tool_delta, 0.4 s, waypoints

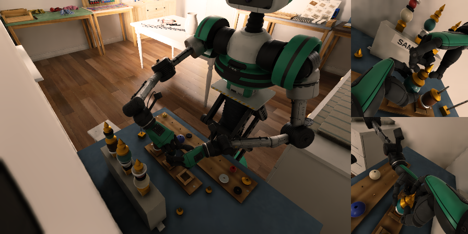R -16 565 476, 20 96 18, 77 -4 -64, 20, tips 17 22 107, 17 71 107, 7 43 74, -10 40 66, -21 39 60. L -15 606 471, -82 33 46, 49 -1 87, 38, tips 15 -17 125, 23 -70 126, 6 -69 125, -10 -43 56, -22 -42 51. Base. Camera 702, 0 66 76, 100 -1 0

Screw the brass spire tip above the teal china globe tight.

R499500502499500502493t500505500i500495501m500500500l500500500 L500500500501501500486t503468492i498518495m500514495r500500500l501501501 B500500500
